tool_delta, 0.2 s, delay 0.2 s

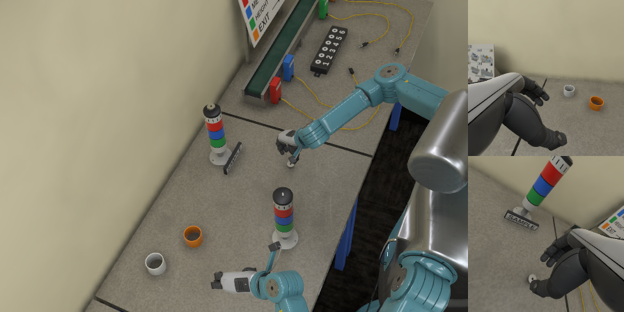R 37 1425 1083, 0 100 0, -58 0 81, 38, tips 15 21 124, 21 73 125, 4 74 126. L -126 1298 613, -9 82 57, 99 0 16, 65, tips 15 -7 124, 21 -87 125, 4 -87 125. Base. Camera 1554, -8 79 61, 100 10 0

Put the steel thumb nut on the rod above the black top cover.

R465538538500500518501t500500500i500500500m500500500 L500500500500500500499t500501500i500500500m500500500 B500500500
